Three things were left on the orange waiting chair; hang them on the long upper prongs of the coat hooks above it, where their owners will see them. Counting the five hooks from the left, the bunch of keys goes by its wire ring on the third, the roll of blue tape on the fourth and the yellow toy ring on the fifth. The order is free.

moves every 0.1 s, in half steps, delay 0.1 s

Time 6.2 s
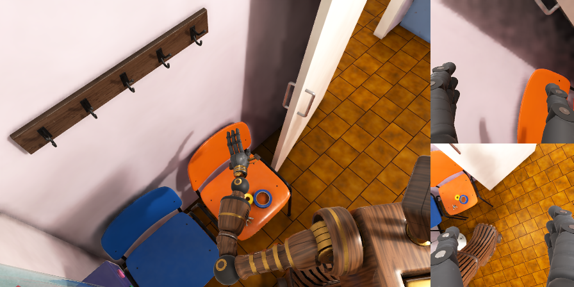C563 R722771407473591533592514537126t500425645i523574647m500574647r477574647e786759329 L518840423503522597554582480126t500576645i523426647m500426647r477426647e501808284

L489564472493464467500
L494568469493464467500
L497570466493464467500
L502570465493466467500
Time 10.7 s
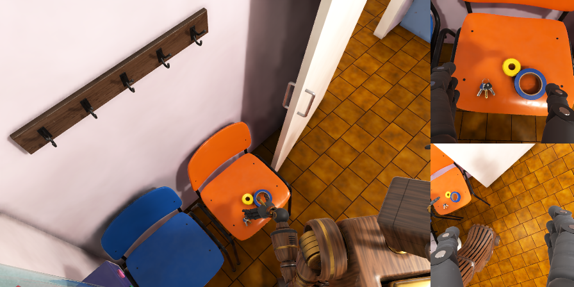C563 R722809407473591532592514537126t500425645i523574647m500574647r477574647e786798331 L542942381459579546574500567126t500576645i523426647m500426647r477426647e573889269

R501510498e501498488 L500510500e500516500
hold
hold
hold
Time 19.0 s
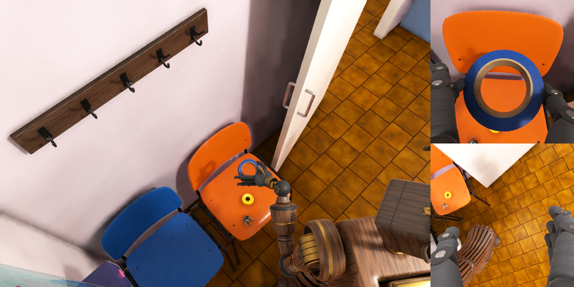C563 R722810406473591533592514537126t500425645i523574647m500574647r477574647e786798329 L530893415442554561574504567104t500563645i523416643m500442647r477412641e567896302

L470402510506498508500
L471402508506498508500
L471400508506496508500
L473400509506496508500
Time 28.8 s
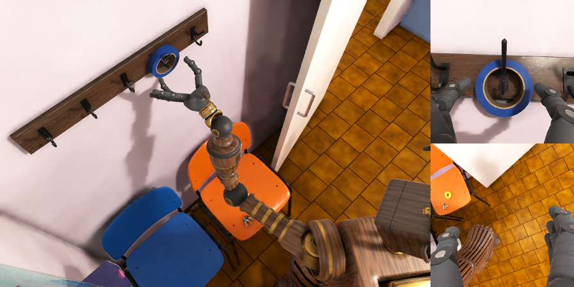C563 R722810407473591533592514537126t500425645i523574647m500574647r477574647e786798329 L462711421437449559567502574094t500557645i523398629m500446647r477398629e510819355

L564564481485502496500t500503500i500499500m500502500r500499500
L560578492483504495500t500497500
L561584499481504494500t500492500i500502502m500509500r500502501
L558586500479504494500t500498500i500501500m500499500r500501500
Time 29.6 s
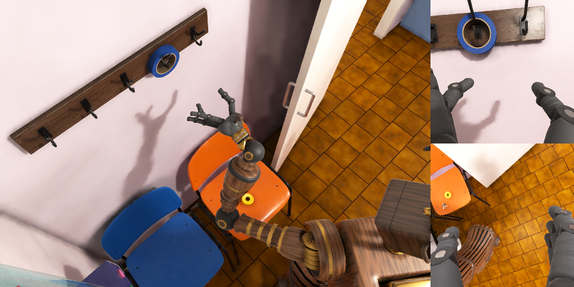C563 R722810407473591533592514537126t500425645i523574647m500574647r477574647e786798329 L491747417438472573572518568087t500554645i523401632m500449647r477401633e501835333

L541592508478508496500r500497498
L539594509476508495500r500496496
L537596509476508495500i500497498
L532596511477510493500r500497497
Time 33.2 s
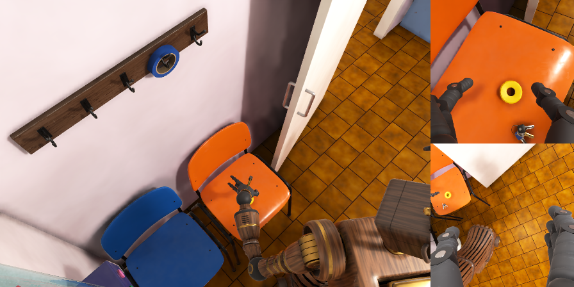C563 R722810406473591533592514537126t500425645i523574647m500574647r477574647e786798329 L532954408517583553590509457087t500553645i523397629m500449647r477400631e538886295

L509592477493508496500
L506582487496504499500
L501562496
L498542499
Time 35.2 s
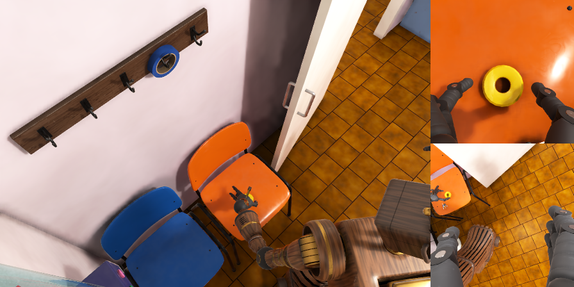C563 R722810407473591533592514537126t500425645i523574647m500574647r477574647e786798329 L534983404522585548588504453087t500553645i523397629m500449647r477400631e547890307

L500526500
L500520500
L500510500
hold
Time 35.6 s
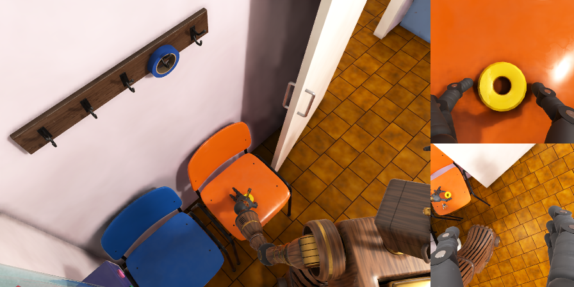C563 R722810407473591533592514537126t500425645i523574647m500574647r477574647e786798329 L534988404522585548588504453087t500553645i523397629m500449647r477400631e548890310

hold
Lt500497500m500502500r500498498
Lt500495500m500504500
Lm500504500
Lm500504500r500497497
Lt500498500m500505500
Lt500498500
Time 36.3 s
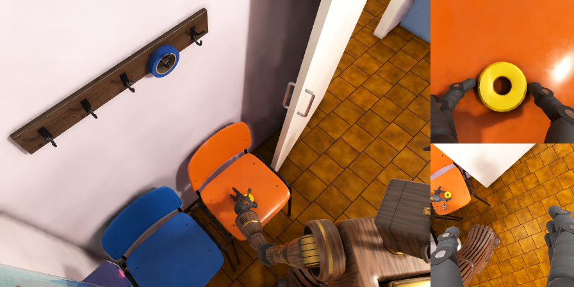C563 R722810407473591533592514537126t500425645i523574647m500574647r477574647e786798329 L534988404522585548588504453079t500549645i523397629m500453647r477401632e548890310

Lt500497500m500505500
Lt500497500m500505500
Lt500497500m500505500
Lt500497500m500505500
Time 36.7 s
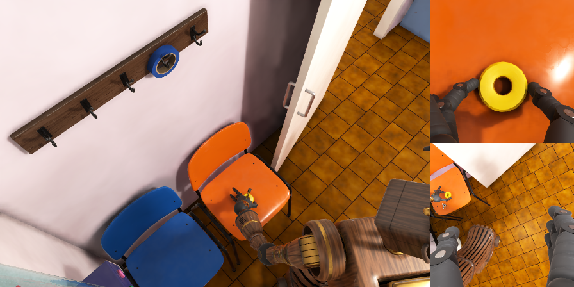C563 R722810407473591533592514537126t500425645i523574647m500574647r477574647e786798329 L534988404522585548588504453071t500547645i523397629m500459647r477401632e548890310

Lt500496500m500505500
Lt500498500m500502499
Lt500495500i500503503m500508499r500498498
Lt500491500i500506505m500514498r500501501
Lt500489500i500506505m500515498r500505504
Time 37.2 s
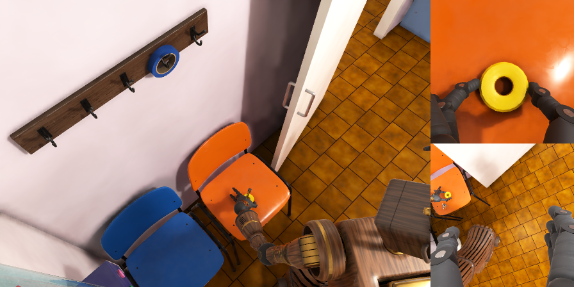C563 R722810407473591533592514537126t500425645i523574647m500574647r477574647e786798329 L534988404522585548588504453066t500545645i523400631m500462646r477402634e548890310

Lt500488499i500506505m500516497r500506504
Li500506505r500506504
Li500507505r500506504
Li500507505m500516498r500507504
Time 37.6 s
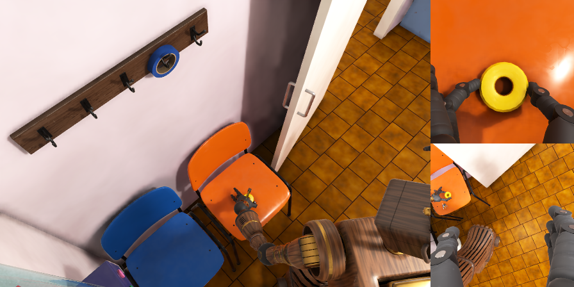C563 R722810407473591533592514537126t500425645i523574647m500574647r477574647e786798329 L534988404522585548588504453065t500545645i523406636m500462646r477407637e548890310

Li500506504r500507504
Li500506504r500507504
L502494499
L502478501499498498500i500502501r500507504
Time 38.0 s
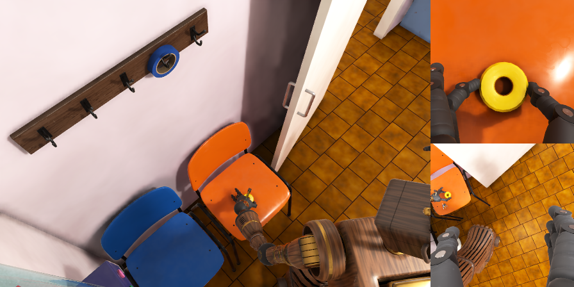C563 R722810407473591533592514537126t500425645i523574647m500574647r477574647e786798329 L533987404521585548588505453065t500544645i523413641m500462647r477410638e548890310

L498454506501498498500r500507504
L494430513502496501500r500507504
L494416519504494501500i500502501r500507503
L496404528506492502500
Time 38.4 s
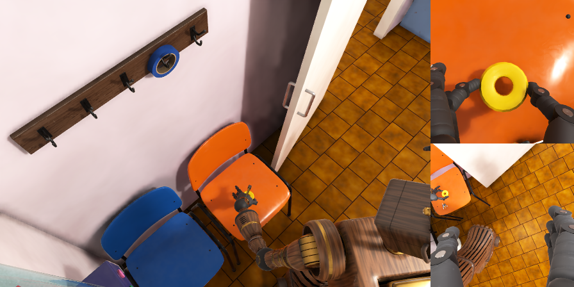C563 R722810406473591533592514537126t500425645i523574647m500574647r477574647e786798329 L533973407520584550589505456065t500544645i523415642m500462647r477420644e545890303

L495398532508490502500
L497398530507490504500
L499396527507490504500
L501396525508490502500
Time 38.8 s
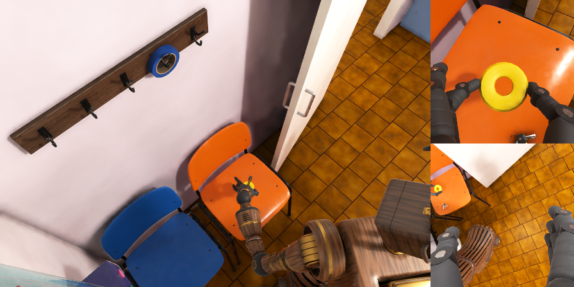C563 R722810407473591533592514537126t500425645i523574647m500574647r477574647e786798329 L532953413514583555592509462065t500544645i523417643m500462647r477422645e541888299

L501396525510490503500
L500396523509490505500
L500396521509492505500
L500396521510492503500
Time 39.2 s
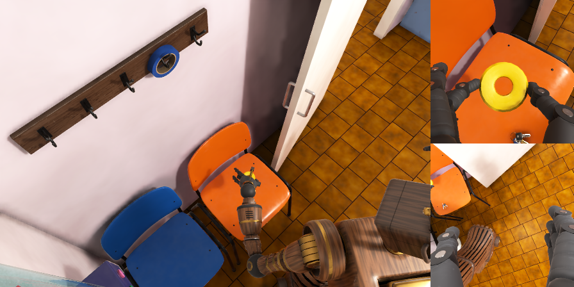C563 R722810407473591533592514537126t500425645i523574647m500574647r477574647e786798329 L532930418507579561594514470065t500544645i523417643m500462647r477422645e535885297

L498394520510490503500
L496394520512488503500
L497396518512490503500
L495396517509490505500
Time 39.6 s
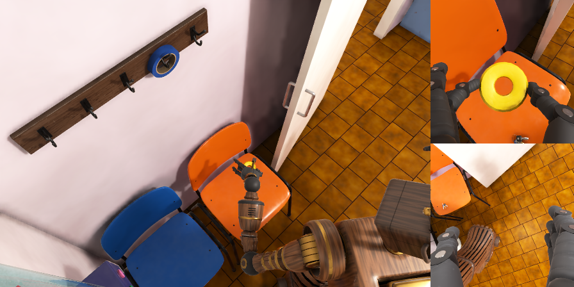C563 R722810407473591533592514537126t500425645i523574647m500574647r477574647e786798329 L532904423499573568596519480065t500544645i523417643m500462647r477422645e526879300

L493394519511488505500
L491396518512488503500
L491396516512490503500
L489396516512488503500
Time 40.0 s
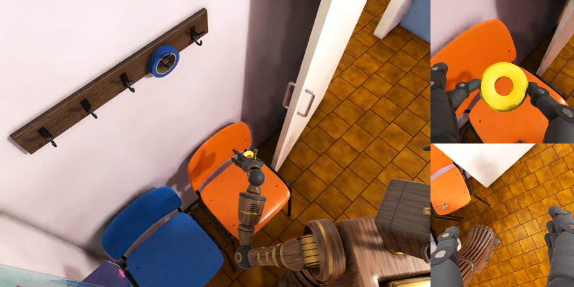C563 R722810407473591533592514537126t500425645i523574647m500574647r477574647e786798329 L530883426492568573597523489065t500544645i523417643m500462647r477422645e522876305

L487396515512488501500
L487396515512488501500
L488396513513488504500
L488394511513488504500
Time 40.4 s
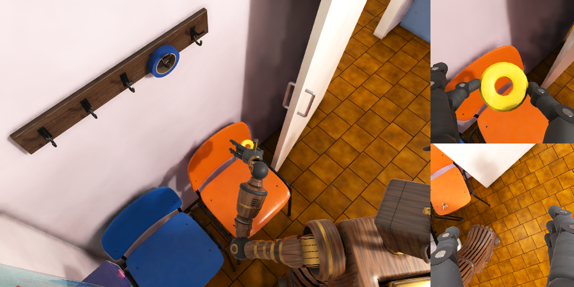C563 R722810407473591533592514537126t500425645i523574647m500574647r477574647e786798329 L527857430483560578597526502065t500544645i523417643m500462647r477422645e516869316

L487394511514488502500
L487396511514488502500
L487396509514488502500
L488394507514488502500
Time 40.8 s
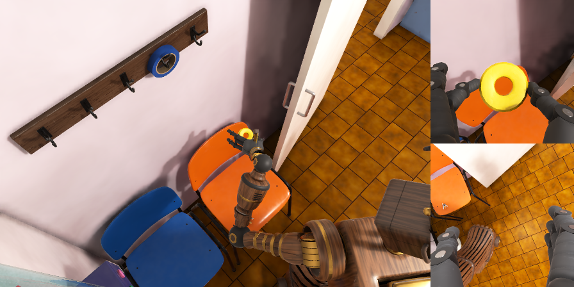C563 R722810407473591533592514537126t500425645i523574647m500574647r477574647e786798329 L524833433475551582596526514065t500544645i523417643m500462647r477422645e516864328

L486394504516488503500
L486396504516488503500
L487396502514488502500
L489394501514488502500
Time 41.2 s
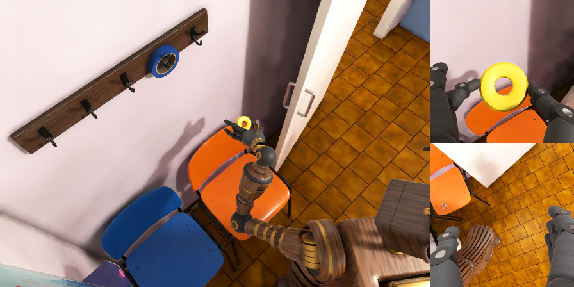C563 R722810406473591533592514537126t500425645i523574647m500574647r477574647e786798329 L520809434466541585594525525065t500544645i523417643m500462647r477422645e519857343

L489394501516488503500
L489394501516488503500
L488394499514488502500
L488394497512488501500
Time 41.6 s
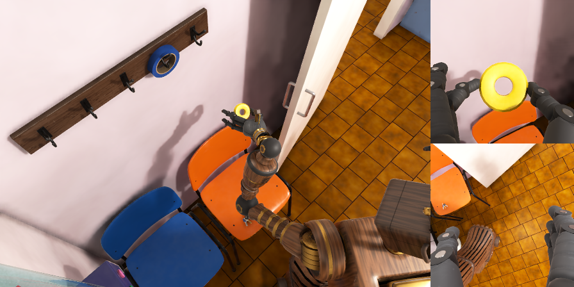C563 R722810407473591533592514537126t500425645i523574647m500574647r477574647e786798329 L518788434459532585591523535065t500544645i523417643m500462647r477422645e523850355

L488394497512488501500
L488394499513488499500
L486394498513490499500
L484396497513490499500
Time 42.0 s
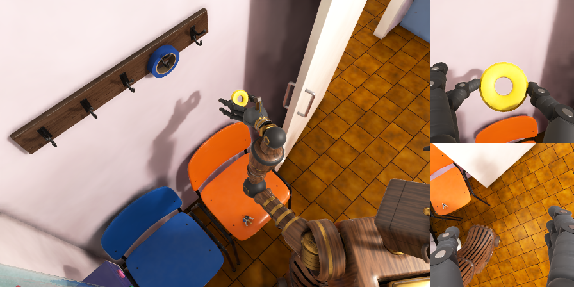C563 R722810407473591533592514537126t500425645i523574647m500574647r477574647e786798329 L515765434452525584588519544065t500544645i523417643m500462647r477422645e531836370

L484396497513488499500
L482394499513488499500
L480394503511488499500
L478396504511488499500
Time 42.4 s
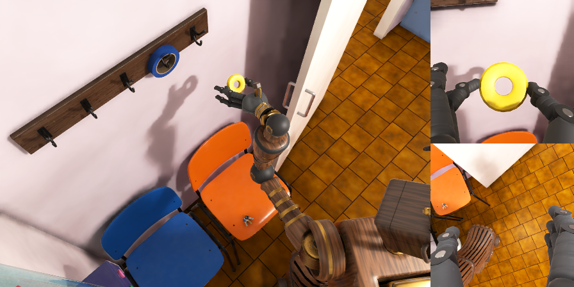C563 R722810407473591533592514537126t500425645i523574647m500574647r477574647e786798329 L511741434445518582584514553065t500544645i523417643m500462647r477422645e538818379

L474398503512488501500
L470398502512488501500
L470398504513490499500
L467398505513490499500
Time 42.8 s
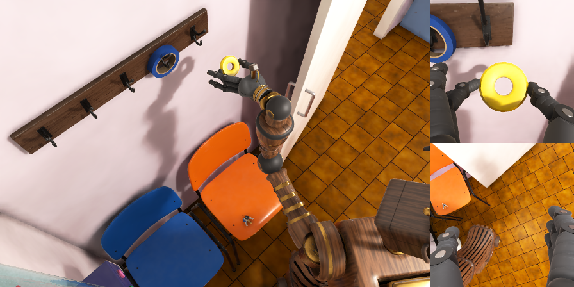C563 R722810407473591533592514537126t500425645i523574647m500574647r477574647e786798329 L504718435438512578579509561065t500544645i523417643m500462647r477422645e544799383

L465400507512490501500
L463400506514490502500
L462410508512492501500
L463430514505494497500
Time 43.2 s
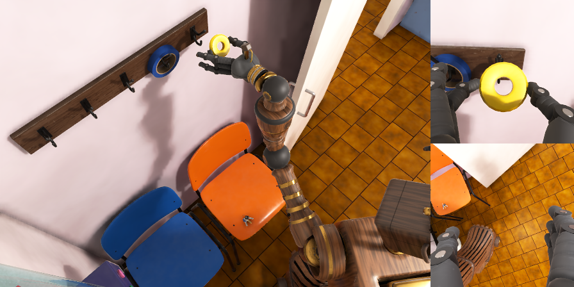C563 R722810407473591533592514537126t500425645i523574647m500574647r477574647e786798329 L496696436433506574574503567065t500544645i523417643m500462647r477422645e547779379

L465448521500496494500
L472466523496498493500
L480484519493500494500
L488496511
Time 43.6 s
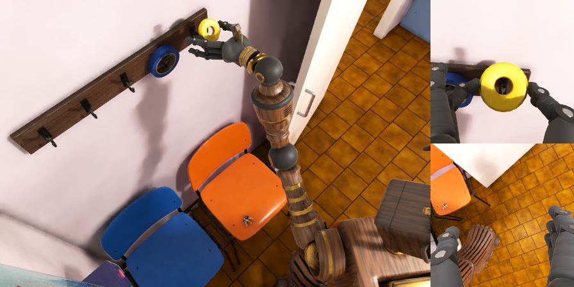C563 R722810406473591533592514537126t500425645i523574647m500574647r477574647e786798329 L489686441431511572572501569065t500544645i523417643m500462647r477422645e550757369

hold
hold
hold
hold
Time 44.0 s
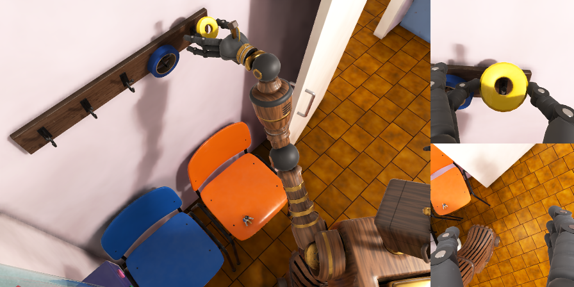C563 R722810407473591533592514537126t500425645i523574647m500574647r477574647e786798329 L488686442431511572572501569065t500544645i523417643m500462647r477422645e550756368

hold
hold
L501498498
hold
hold
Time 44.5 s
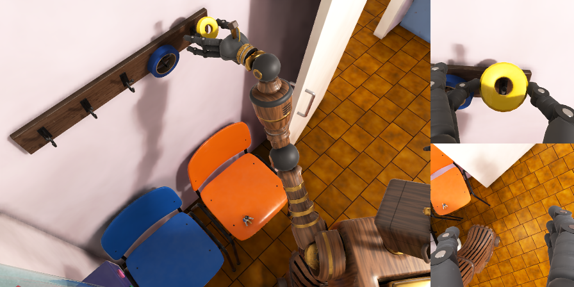C563 R722810407473591533592514537126t500425645i523574647m500574647r477574647e786798329 L488686442431511572572501569065t500544645i523417643m500462647r477422645e550756368

hold
L501504502497500495500
L500508506494500492500
L498510508494502492500
L496510507495502494500
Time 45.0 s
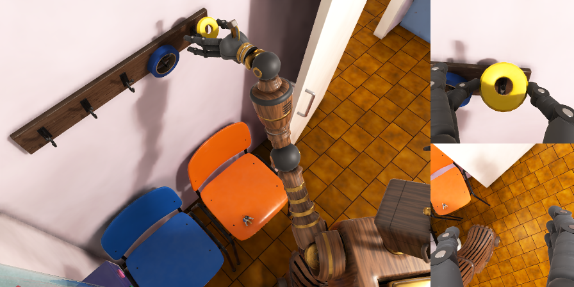C563 R722810407473591533592514537126t500425645i523574647m500574647r477574647e786798329 L488687443432515572572501569065t500544645i523417643m500462647r477422645e550754367

L491514508
L491514508
L491514510
L491514508
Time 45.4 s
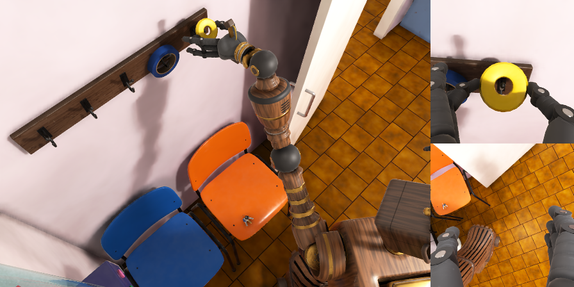C563 R722810407473591533592514537126t500425645i523574647m500574647r477574647e786798329 L487690445433518572573500568065t500544645i523417643m500462647r477422645e549754366

L494514507
L494512507
L491514508
L491514508
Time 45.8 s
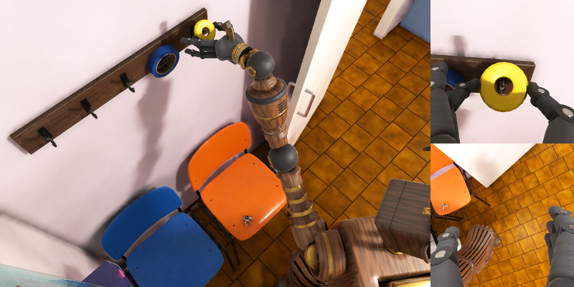C563 R722810407473591533592514537126t500425645i523574647m500574647r477574647e786798329 L485693446433518572573500568065t500544645i523417643m500462647r477422645e548756368

L494514507504500501500
L495512503505500504500
L495514503505500506500
L494512505505500506500
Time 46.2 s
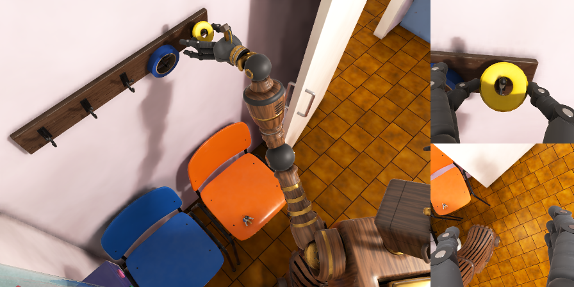C563 R722810407473591533592514537126t500425645i523574647m500574647r477574647e786798329 L484696448433516572573500568065t500544645i523417643m500462647r477422645e547762371

L494514505505500504500
L497514503505500504500
L497512503505500506500
L497510503
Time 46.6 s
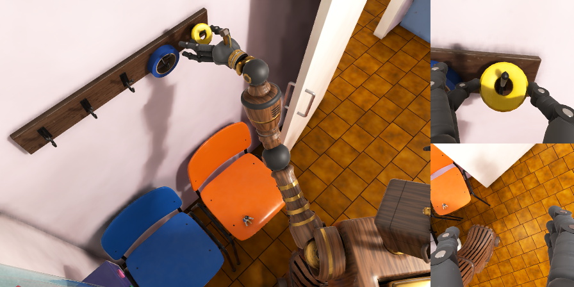C563 R722810407473591533592514537126t500425645i523574647m500574647r477574647e786798329 L483700449432510573573500568065t500544645i523417643m500462647r477422645e544771375

L498506501501500502500
hold
hold
hold
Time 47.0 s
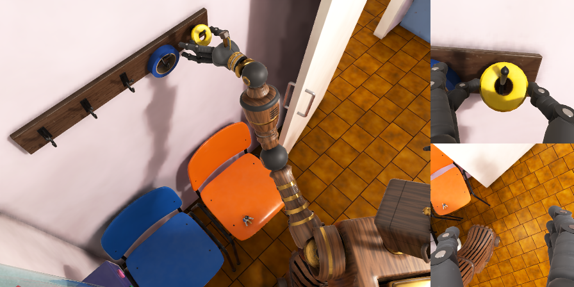C563 R722810407473591533592514537126t500425645i523574647m500574647r477574647e786798329 L482701450432508573573500568065t500544645i523417643m500462647r477422645e544773376

hold
hold
L499500502
hold
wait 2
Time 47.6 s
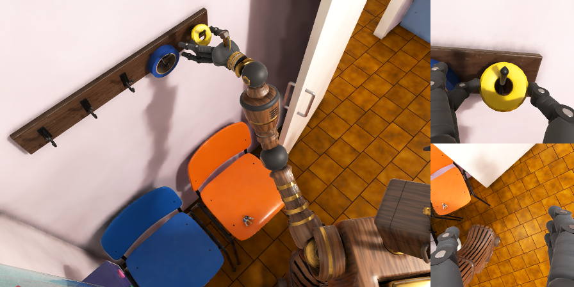C563 R722810407473591533592514537126t500425645i523574647m500574647r477574647e786798329 L482701450432508573573500568065t500544645i523417643m500462647r477422645e544773376

Lt500491500m500514499r500499500
Lt500501503i500495497m500501503r500492497
Lt500517504i500489493m500483504r500487493
Lt500526501i500484489m500473501r500483489
Lt500528497i500486489m500470497r500484489
Lt500516497m500479496
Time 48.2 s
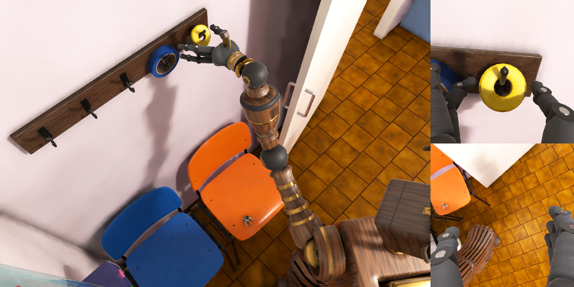C563 R722810407473591533592514537126t500425645i523574647m500574647r477574647e786798329 L482701450432508573573500568103t500562648i523404635m500441650r477407637e544773376

Lt500508498r500493494
Lt500504499i500496496
Lt500504499i500496496
L505498491t500493499i500495496m500508500
